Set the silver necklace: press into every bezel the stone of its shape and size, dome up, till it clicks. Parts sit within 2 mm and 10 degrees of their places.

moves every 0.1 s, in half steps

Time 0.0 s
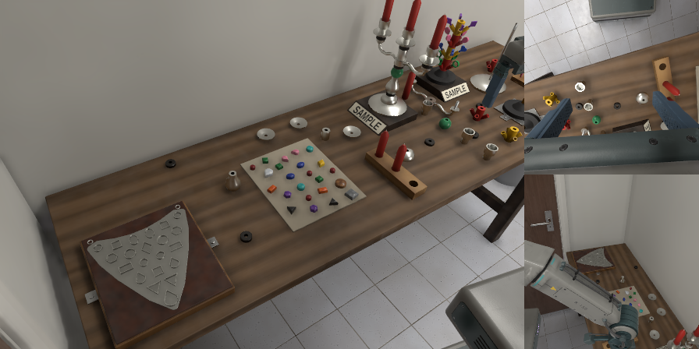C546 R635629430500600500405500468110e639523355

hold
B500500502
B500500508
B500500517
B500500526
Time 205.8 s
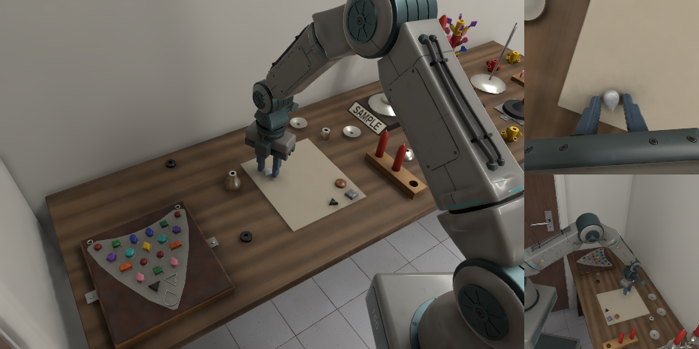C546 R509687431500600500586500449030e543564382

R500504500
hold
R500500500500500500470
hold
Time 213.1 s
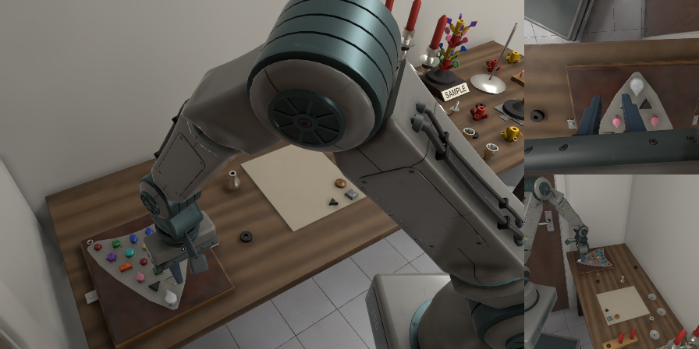C546 R470672351500600500418500443027e513543317

R581480563500468500500
R581482563500464500500
R582486561500464500500
R582490564500464500500
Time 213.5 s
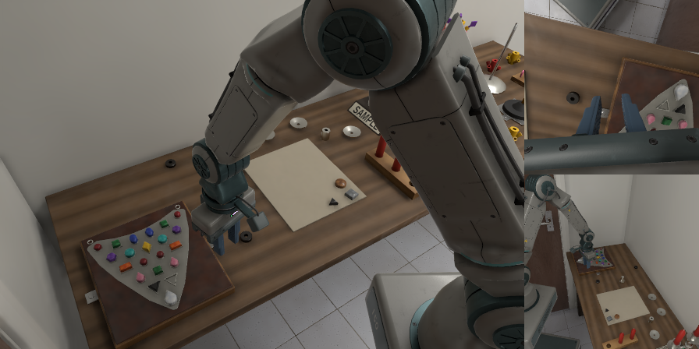C546 R488668365500600500435500424027e524537328

R582494564500464500500
R584498565501464498500
R584504565501464498500
R582508564500464500500
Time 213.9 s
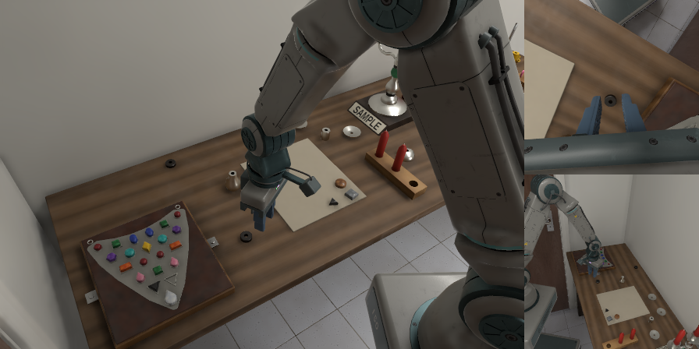C546 R506667378500600500458500409027e534534339

R582512564500464500500
R581516563502464501500
R579520561502464501500
R581524563501464498500
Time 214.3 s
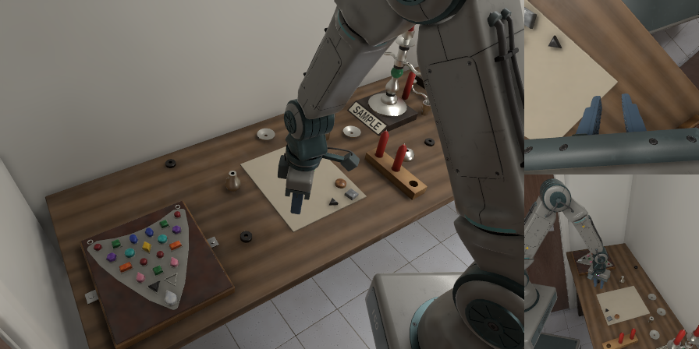C546 R524671392499600500483500401027e544535352

R579526561501466498500
R574528558500472500500
R567530551500480500500
R553530543500488500500
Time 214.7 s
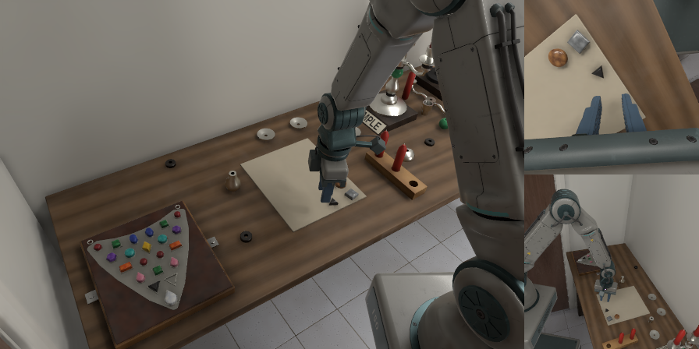C546 R541677404500600499505499400027e553540364

R537532530500494500500
R522528518
R508522506
R500512500503500500500
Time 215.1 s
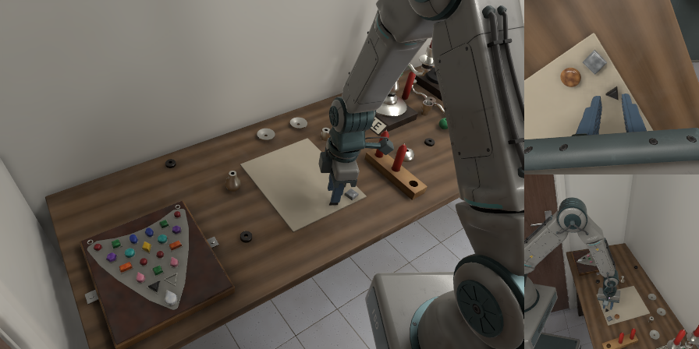C546 R546683409500600499507499400027e556545371

hold
R500500500
hold
R500502500
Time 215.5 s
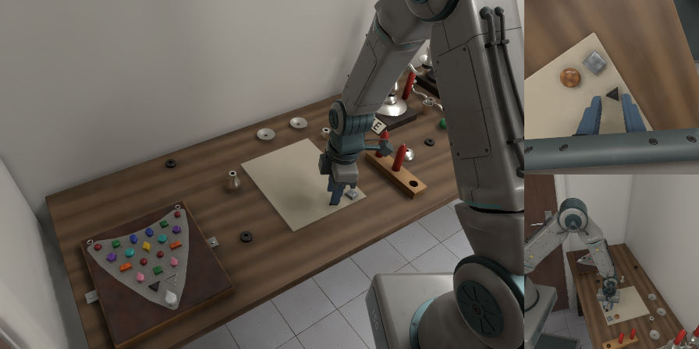C546 R546683409500600500507500400027e556545371

R501506498
R501512498
R500516500
R500516500
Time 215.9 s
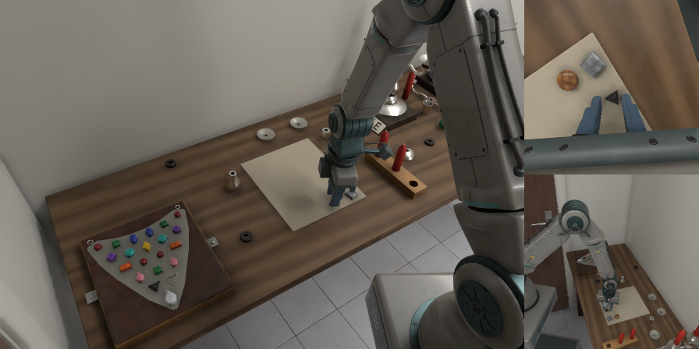C546 R546686408500600500507500400027e555547373

R500512500
R500508500
hold
hold
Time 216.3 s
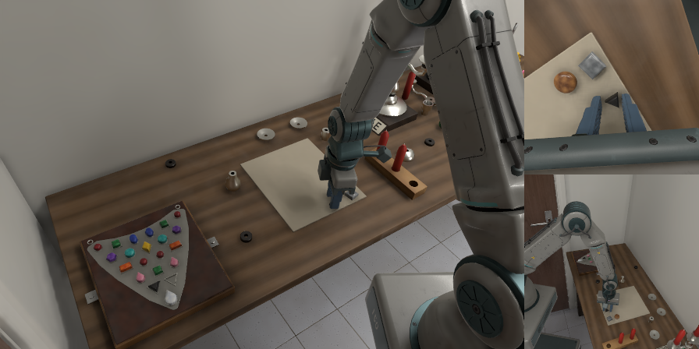C546 R546688408500600500507500400027e555548374

R500498500500500500473
hold
hold
hold
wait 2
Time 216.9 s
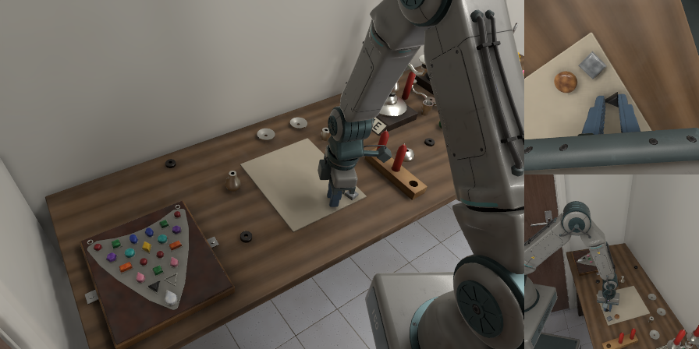C546 R546688408500600500507500400018e555548374

R500488500
R497474497e495480481
R486462489
R469458478500502500500
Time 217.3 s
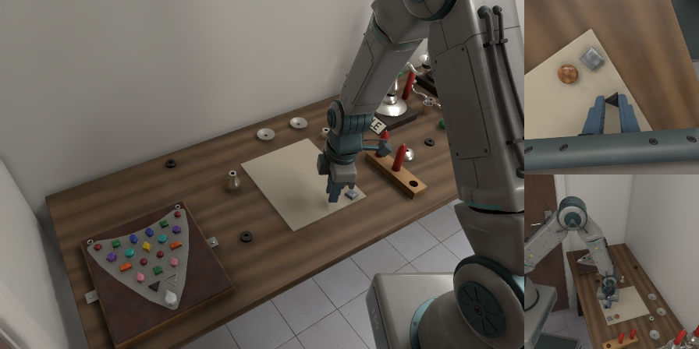C546 R544681407500600500507500400018e554544370

R446458464498508499500
R428462452498514499500
R415466446500518500500
R412470444500520500500
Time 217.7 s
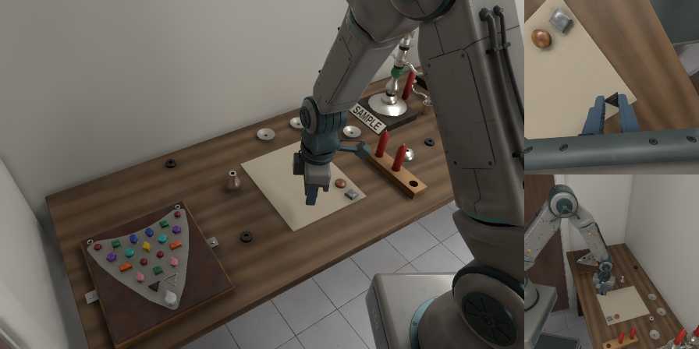C546 R528673397500600500496500400018e546538358

R413474442500520500500
R410478443499520502500
R410482443499520502500
R409484441500520500500
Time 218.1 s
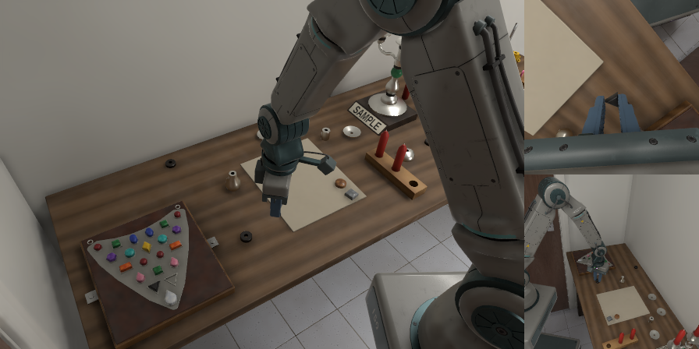C546 R508669385500600500481500402018e536536346

R409490441500522500500
R407496440500522500500
R409502441497520500500
R409506441497520500500
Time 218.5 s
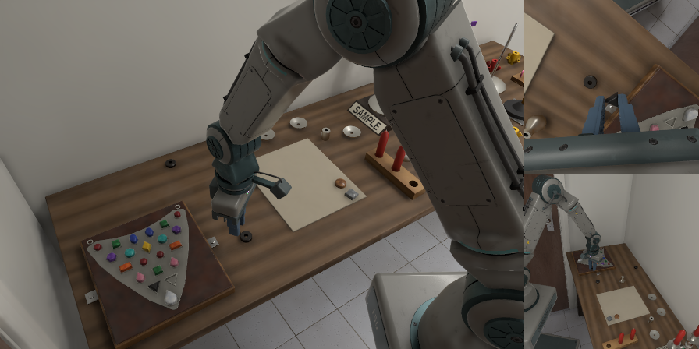C546 R488668372500600500466500406018e526538335

R409512441500522500500
R410516443500520500500
R413518445500518500500
R421522451499514502500
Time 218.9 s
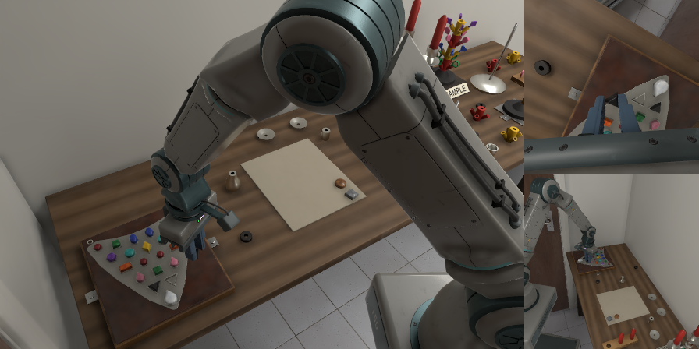C546 R469672360501600500453500412018e515544327

R435526460500510503500
R451526468
R471524482
R488522493500500500500
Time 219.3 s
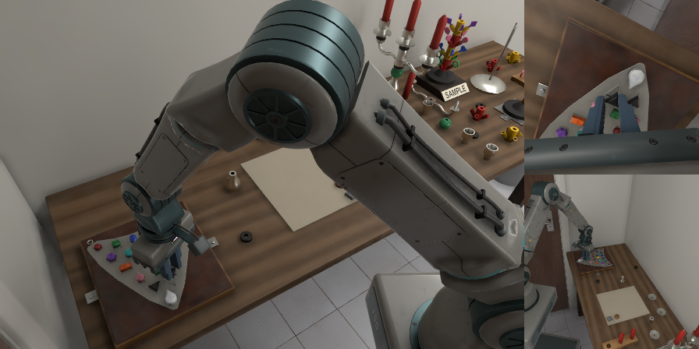C546 R460677354500600500450500413018e507550323

R498514499
hold
hold
hold
R499506502
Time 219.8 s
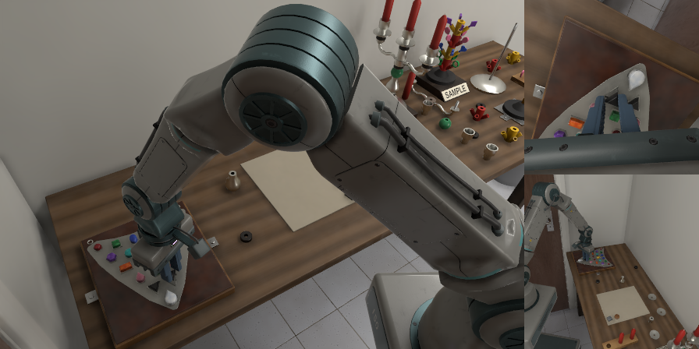C546 R460678354500600500450500414018e506551323

R499510502
R499512502
R500512500500498500500
R500512500
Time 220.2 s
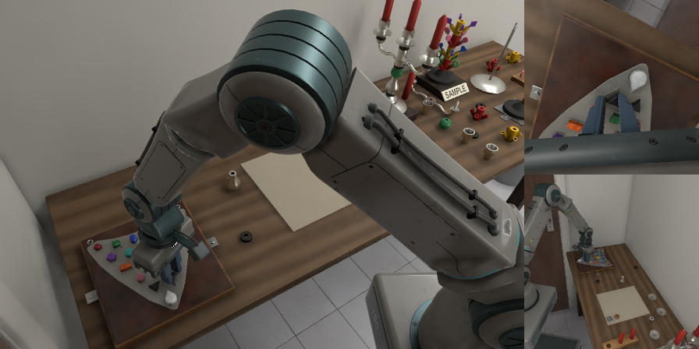C546 R459681354500600500450500413018e505553324

R500512500
hold
hold
R500504500500500500510
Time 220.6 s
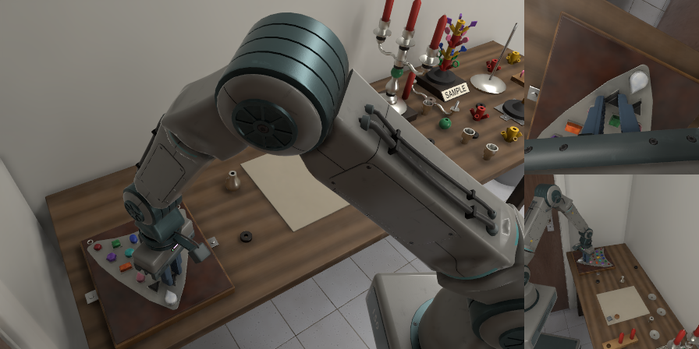C546 R459682354500600500451500413018e505553324

R500504500500500500506
hold
hold
R500494500
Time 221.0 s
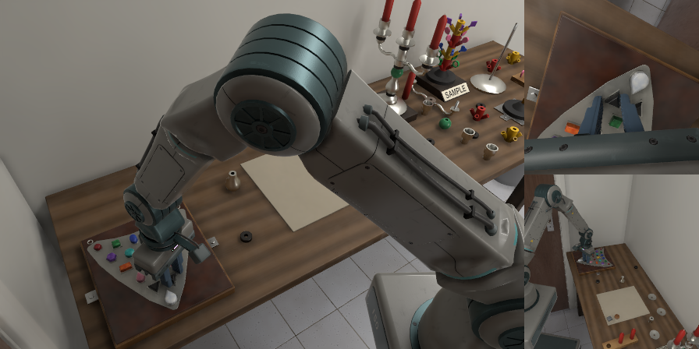C546 R459682354500600500450500413024e505554324

R500486500
R500482500
R500488500
R500496500500500500477
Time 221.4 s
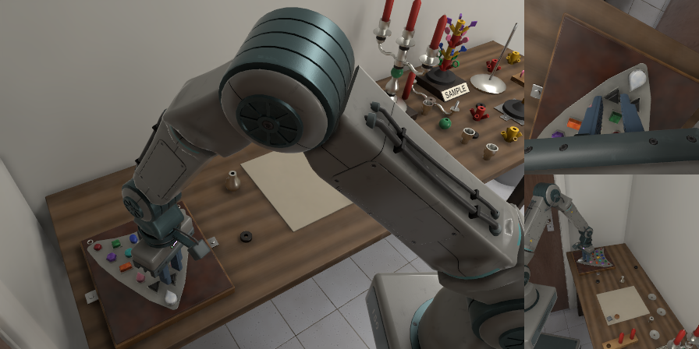C546 R459680354500600500451500413024e506552324

hold
R500508500
R500516500
R500520500
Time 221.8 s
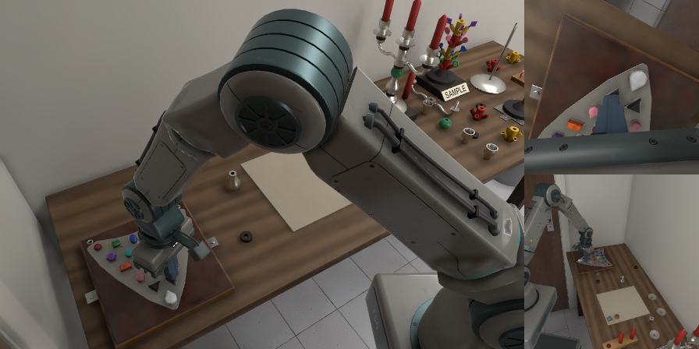C546 R459681354500600500451500413000e505553324

R500526500
R500530500
hold
hold
R500516500
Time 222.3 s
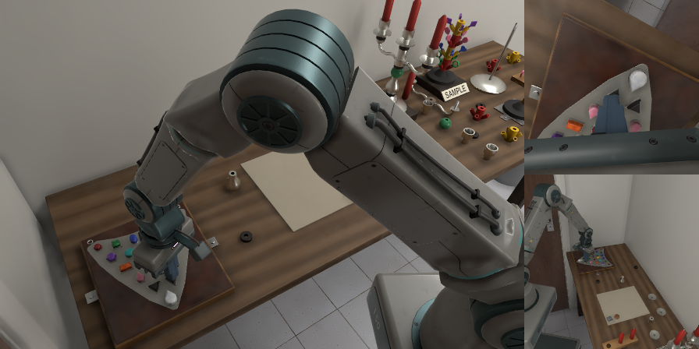C546 R459681354499600500451499413000e505553324

R500504500
R500490500
R500476500500502500540
R498460499500510500540
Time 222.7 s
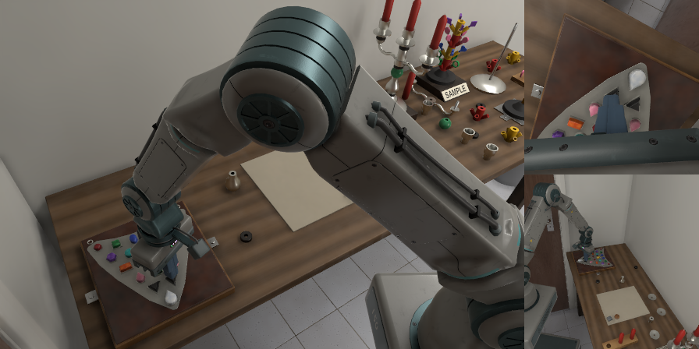C546 R459678354500600500450500413009e507551323

R497454497500520500540
R495452496500528500540
R495454496500534500540e512482469
R495454496500536500532
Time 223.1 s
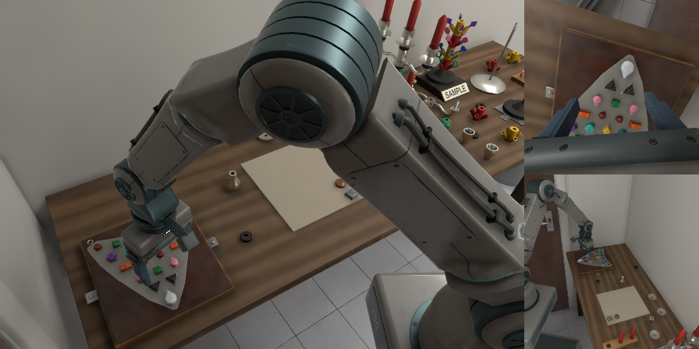C546 R459668354499600500434500425089e510546318

R495454496501536498500
R495454496500534500500
R494456495500532500500
R494460495500524500500
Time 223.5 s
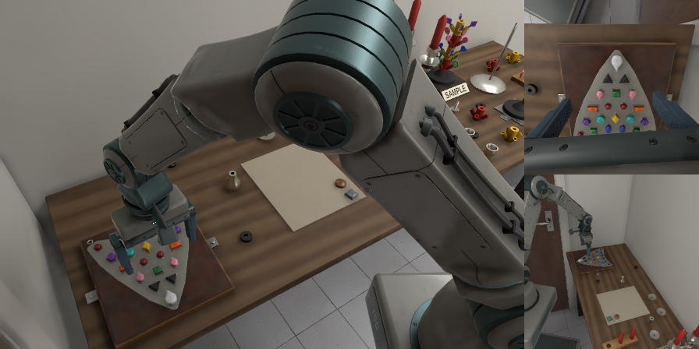C546 R457658352499600500417500444110e513543313

R494468495500514500500
R497490497
R497508500
hold
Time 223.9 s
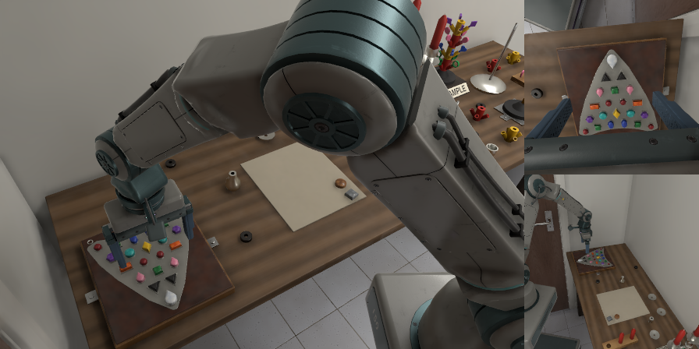C546 R456655352499600500414500449110e514542312

R500504500
hold
hold
hold
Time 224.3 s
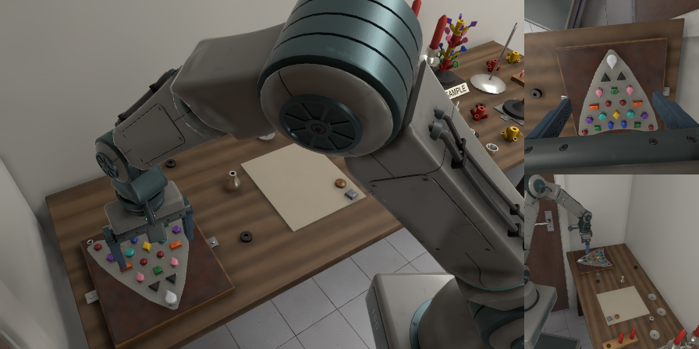C546 R456655352499600500414500449110e514542312

hold
hold
hold
hold
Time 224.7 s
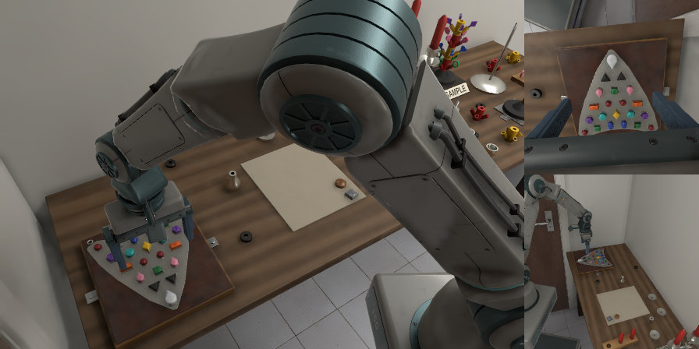C546 R456656352499600500414500449110e514542312

done
